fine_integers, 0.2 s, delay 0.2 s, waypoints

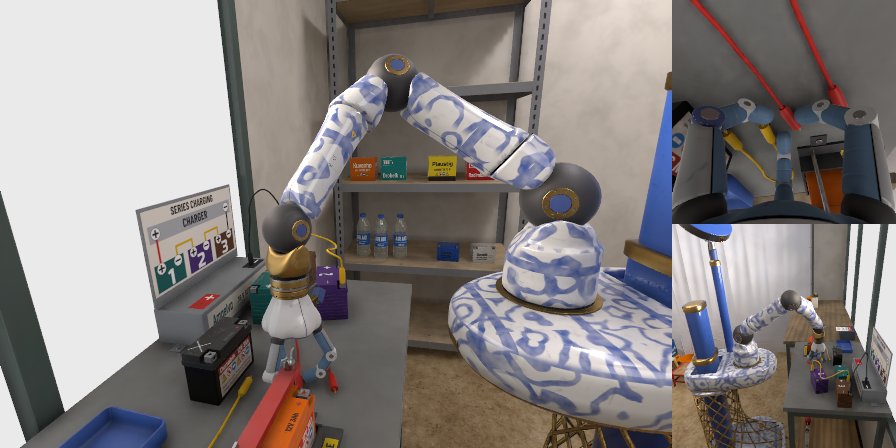R 495 100 8, 1 11 -99, -61 79 8, 27, tips 0 -22 132, 18 11 132, -19 11 133. Base. Camera 392 566 393, 5 -97 -26, -100 -4 -4
49513,10041,810,-9980,29315,1563,2747,0,-2162,13229,1830,1097,13247,-1927,1111,13309,0,0,0

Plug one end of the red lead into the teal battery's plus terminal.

49567,10110,-170,-9961,29304,1540,2759,0,-2293,13236,1837,1103,13258,-1933,1076,13284,-5,2,0
